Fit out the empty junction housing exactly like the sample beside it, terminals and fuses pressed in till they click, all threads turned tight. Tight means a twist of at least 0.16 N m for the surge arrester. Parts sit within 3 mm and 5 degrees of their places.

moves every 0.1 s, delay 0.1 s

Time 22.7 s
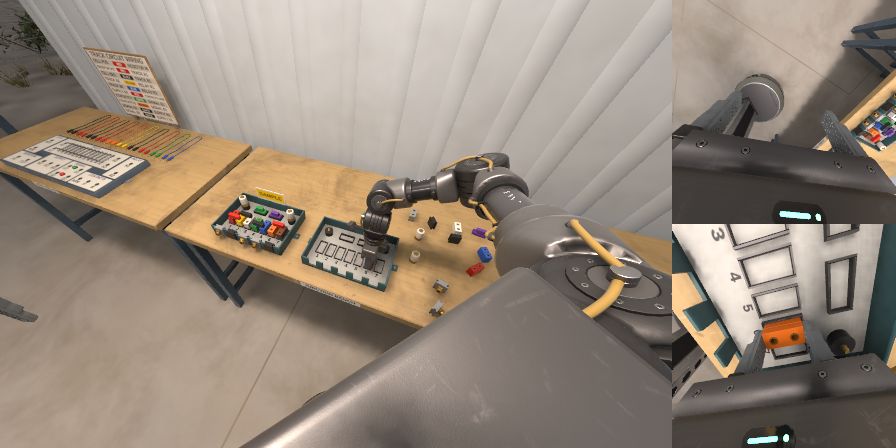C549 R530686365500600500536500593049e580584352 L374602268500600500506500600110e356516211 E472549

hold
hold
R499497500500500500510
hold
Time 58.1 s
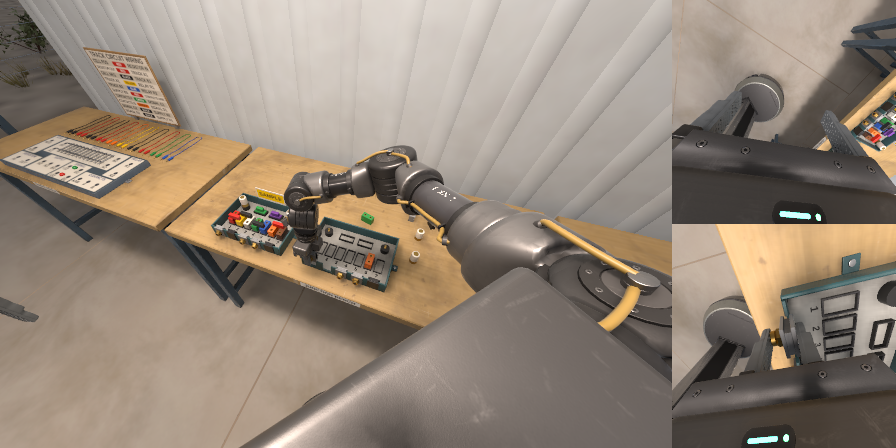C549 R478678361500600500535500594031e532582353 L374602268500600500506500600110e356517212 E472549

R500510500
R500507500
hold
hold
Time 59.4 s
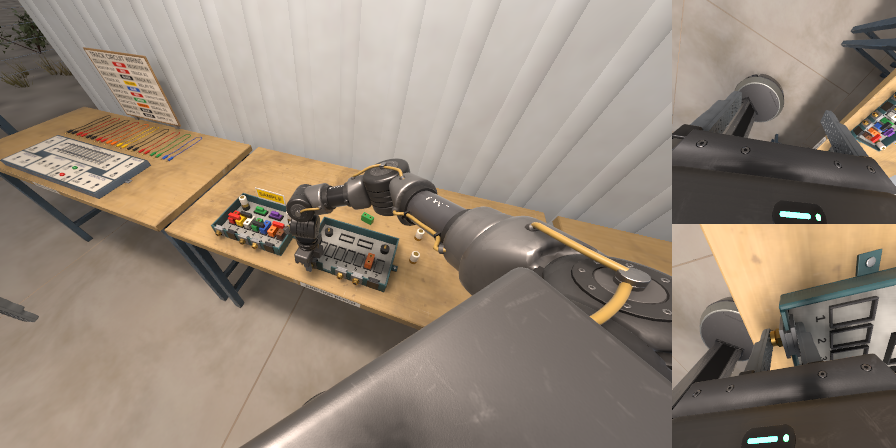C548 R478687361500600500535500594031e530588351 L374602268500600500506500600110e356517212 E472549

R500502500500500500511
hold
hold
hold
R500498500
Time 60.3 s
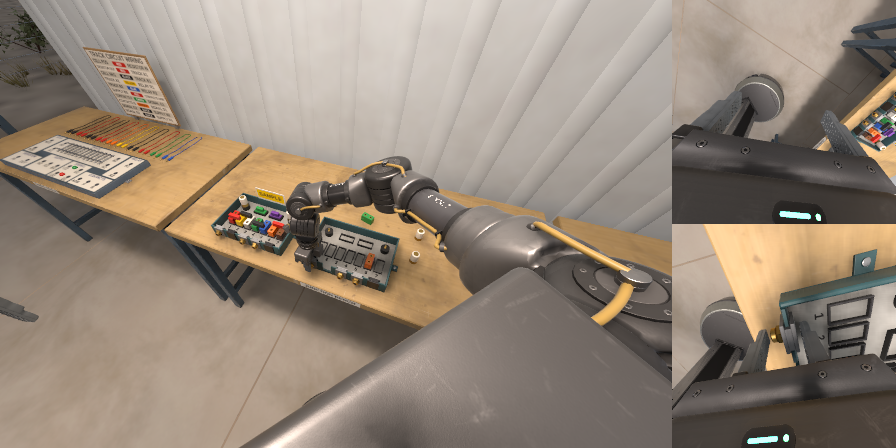C549 R478682361500600500535500594042e532584353 L374602268500600500506500600110e356517212 E472549

R500460500e506474509
R500469500e503475507
R500484499e501484504
R500494500
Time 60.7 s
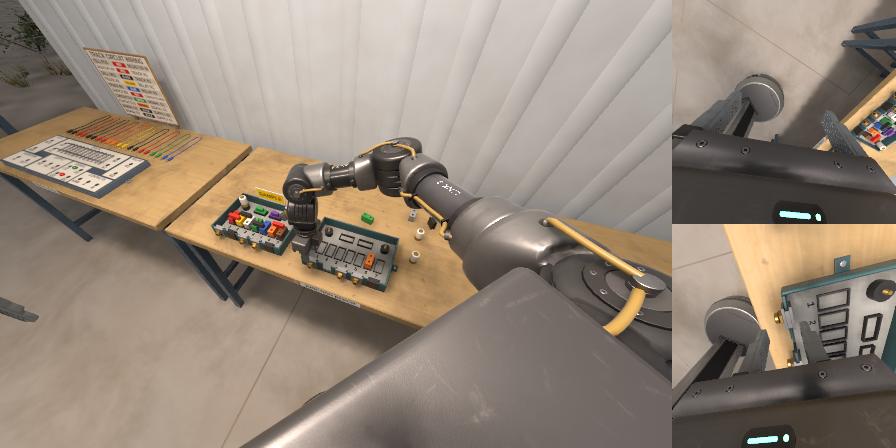C549 R478668361500600500535500594042e533575356 L374602268500600500506500600110e356517212 E472549

hold
hold
hold
B502500497
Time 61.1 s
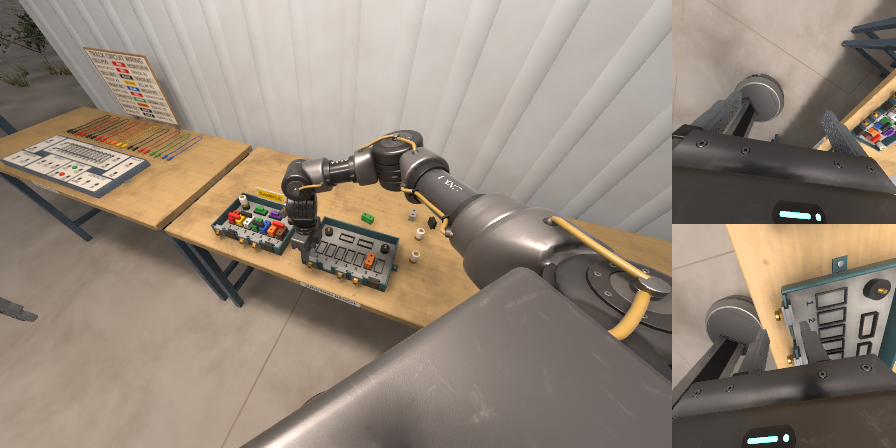C549 R478667361500600500535500594042e533574356 L374602268500600500506500600110e356516212 E472549

B509500488
B519500474
R501502503 L500501505 B530499460
B539498448
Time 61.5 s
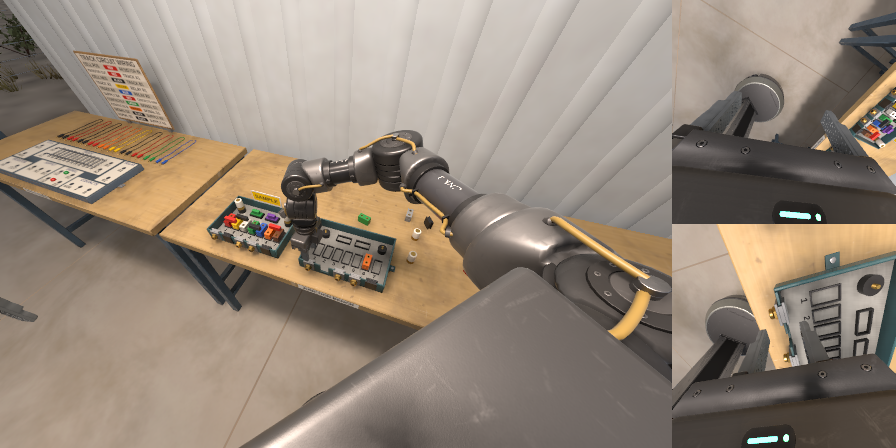C548 R478666362500600501535499594042e535575359 L374602268500600501506499600110e354517219 E471549

R501504506499501500500 L500501508 B545498440
L501500504 B552497432
B555496427
R502499499 B557496423
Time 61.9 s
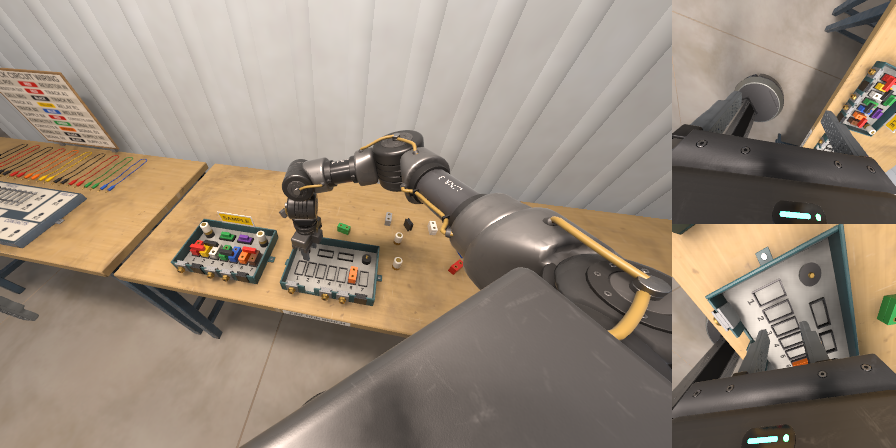C549 R479667361500600500536500593042e537575358 L375602268500600500506500600110e355516220 E472549

B555496426
B554496428
B550497433
B545497442
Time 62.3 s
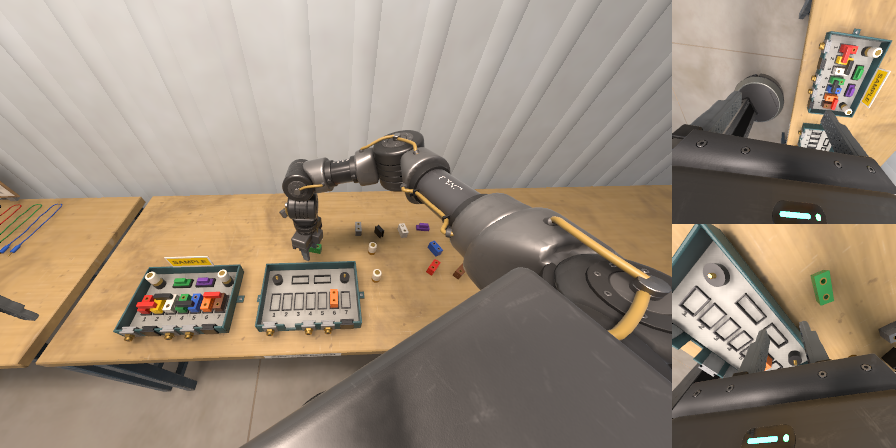C549 R479667360500600500536500593042e536574357 L375602268500600500506500600110e355516217 E472549

B537498451
B529498462
R500498497 B518499477
L501499495 B508499490
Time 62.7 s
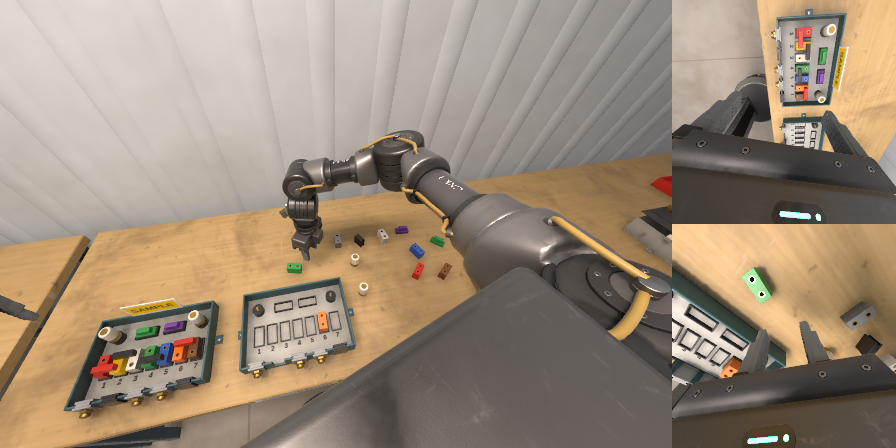C549 R479668360500600500536500593042e534574355 L374602268500600500506500600110e356516213 E472549

R498498497 L500499494
R499497496
hold
hold
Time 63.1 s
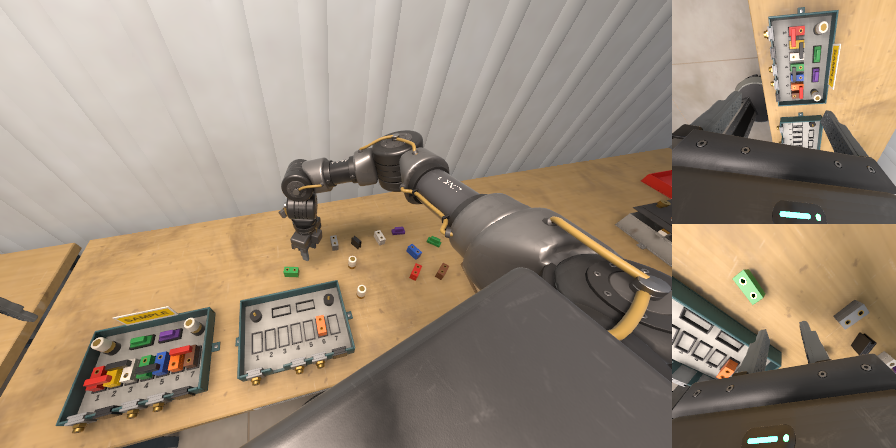C548 R478667361500600500536500593042e533575357 L374602268500600500506500600110e356517213 E472549

hold
hold
R500500500
hold
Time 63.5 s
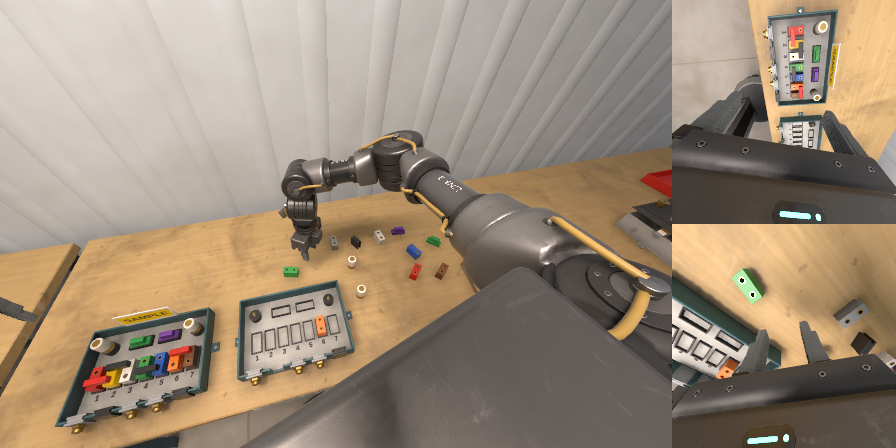C549 R478667360500600500536500593042e533574355 L374602268500600500506500600110e356516211 E472549

hold
hold
R509502505500497500526 B500500500
R518503510500494500500
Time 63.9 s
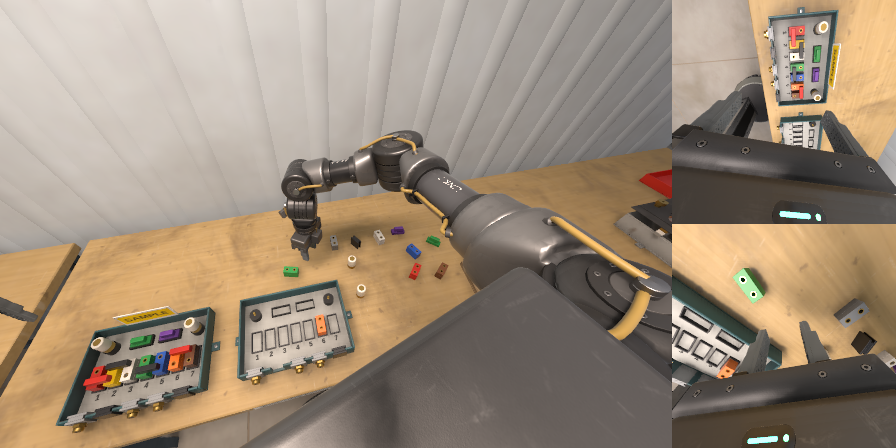C548 R478667361500600500536500593042e534575356 L374602268500600500506500600110e356516212 E472549

R531504516500491500500
R540505520500488500500
R548506523500486500500
R550507525500484500500
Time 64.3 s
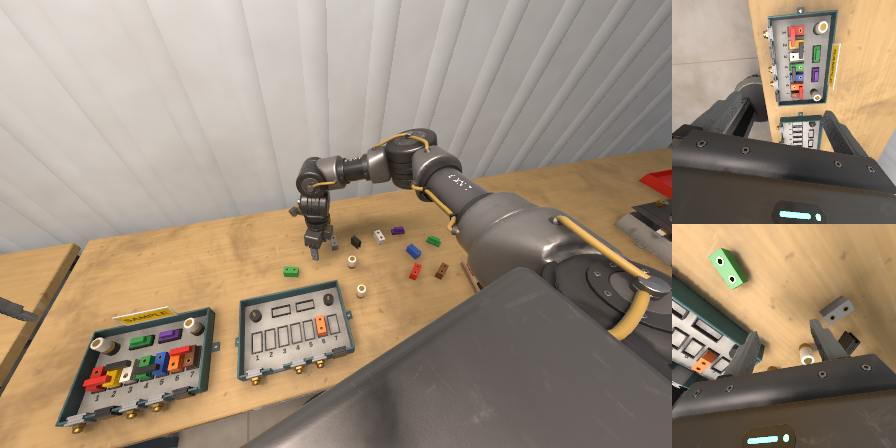C549 R491669367500600500523500597068e546574358 L374602268500600500506500600110e356516212 E472549

R550507526500484500500e538493503
R551507526500484500500
R550506526500485500500
R551506525500485500500
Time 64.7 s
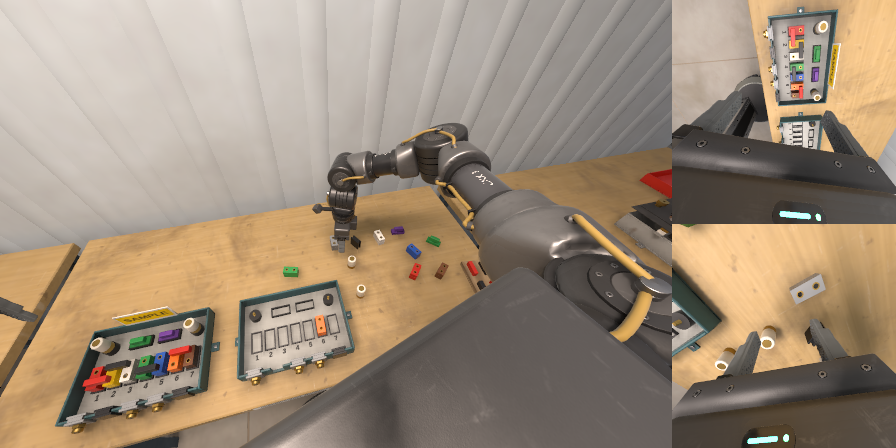C549 R510672377500600500501500600068e561572359 L374602268500600500506500600110e356516212 E472549

R550506525500484500500
R550507525500484500500
R548507525500485500500
R544507523500486500500e517497497
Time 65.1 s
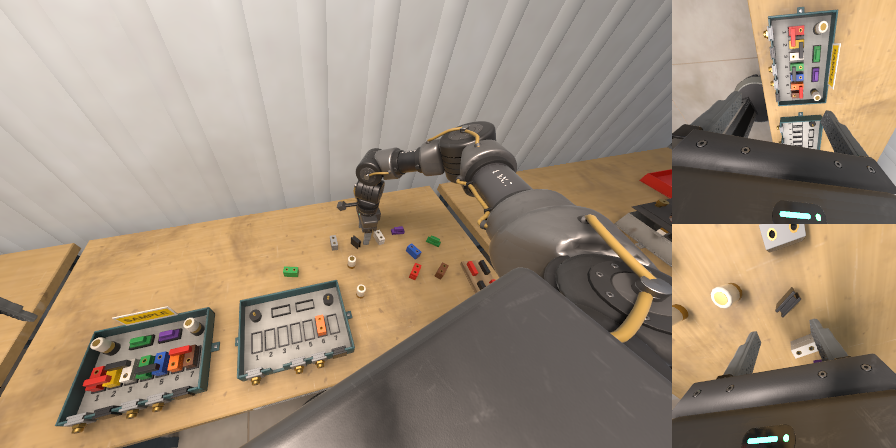C549 R530674388500600500480500598068e572571358 L374602268500600500506500600110e356516212 E472549

R533509517500489500500e509499498
R521510511500493500500
R510508505501497500500
R505504502
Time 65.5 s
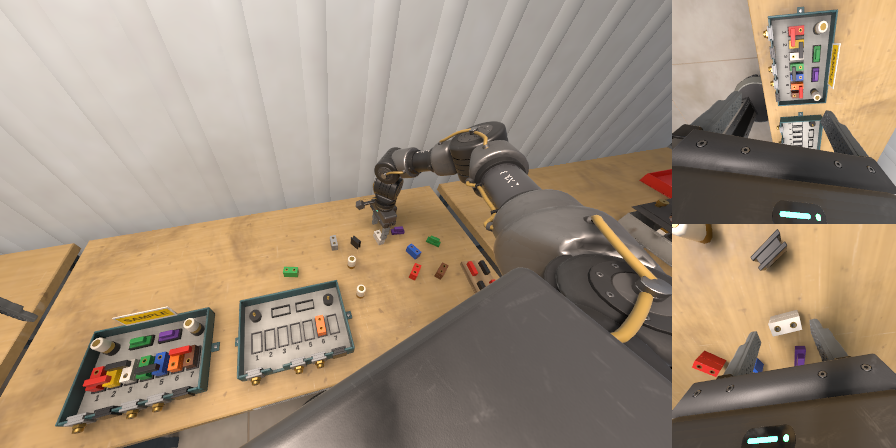C549 R542678394500600499467501594068e574572357 L374602268500600500506500600110e356516212 E472549

hold
hold
R500500500
hold
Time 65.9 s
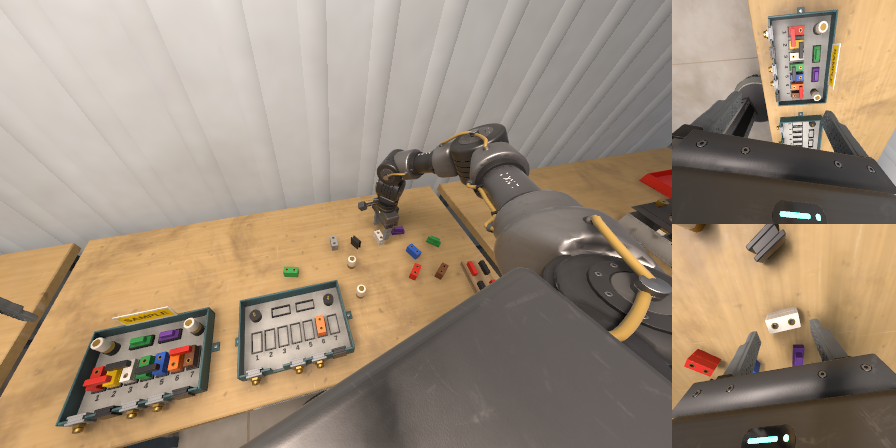C549 R543679394500600500467500594068e575572357 L374602268500600500506500600110e356516212 E472549

hold
R500510499499499500500
R500519499499498500500
R499526499500498500500
R498524500
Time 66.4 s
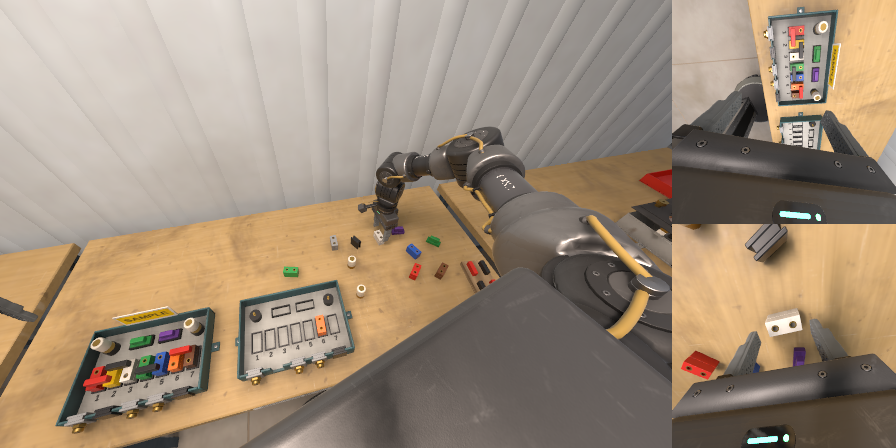C549 R543683394500600499466501594068e572576357 L374602268500600500506500600110e356516212 E472549

R499515500
R500506500
R500500499500499500500
R500500499500499500460
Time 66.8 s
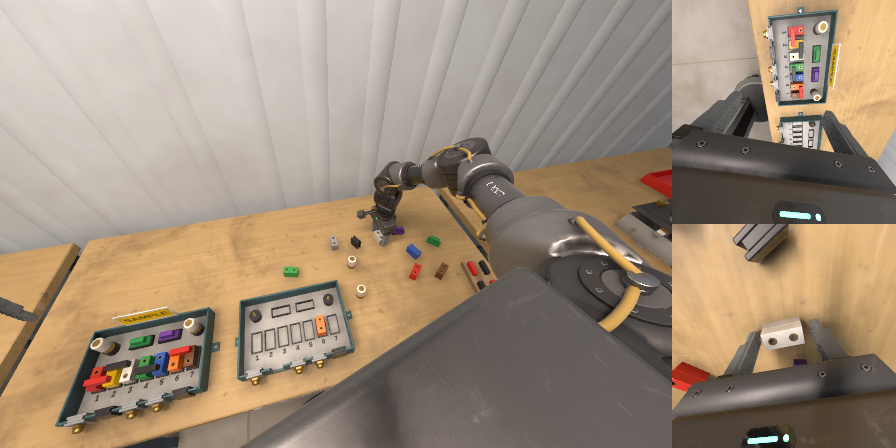C549 R542689394500600500465500594068e571579356 L374602268500600500506500600110e356516212 E472549

R500499500500500500460
R500500500500500500460
R500500500500500500460
R500500500500500500490
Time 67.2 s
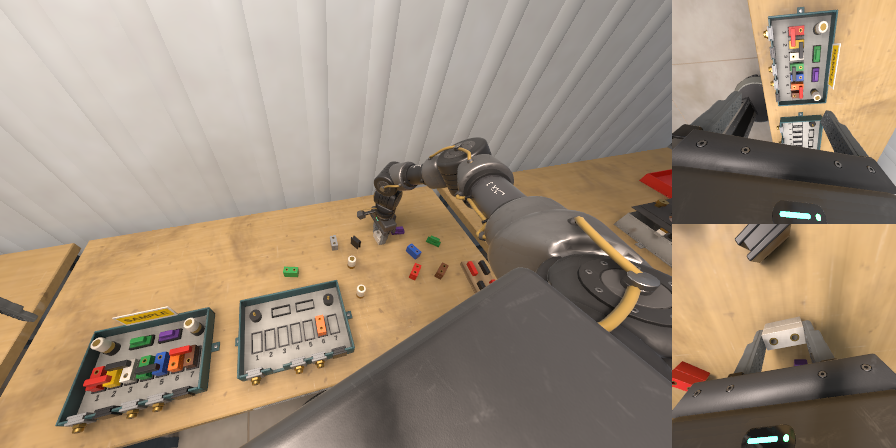C549 R542689394500600500464500593049e571579356 L374602268500600500506500600110e356516212 E472549

R500500500500500500490
R500498500500500500490
R500489500
R500477499
R495463494
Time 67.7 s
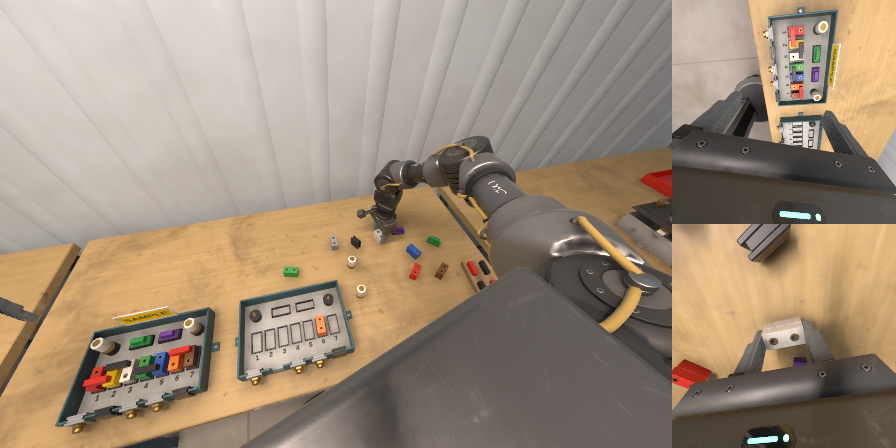C549 R542685394500600500464500593049e573576356 L374602268500600500506500600110e356516212 E472549

R489457487500501500500
R475466473e507477503
R465483461499501500500
R459496454499502500500
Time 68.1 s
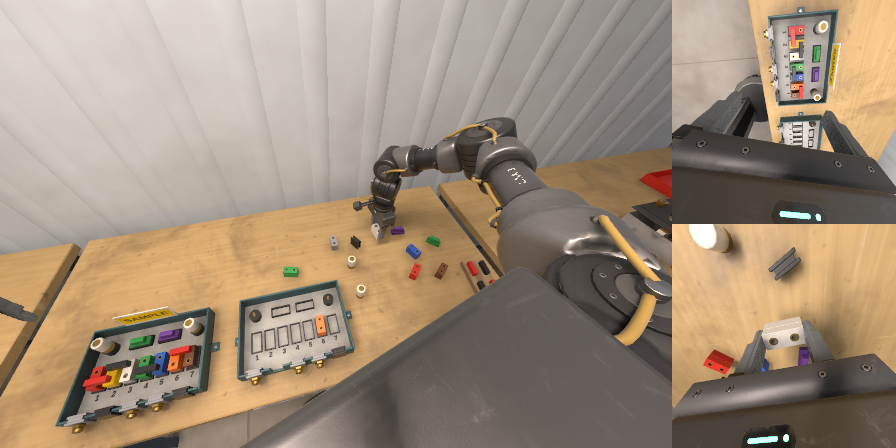C548 R534673385500600500465500594049e576568358 L374602268500600500506500600110e355517212 E472549

R457500453
R458500453500502500500
R459500452e472505504
R459500453500502500500
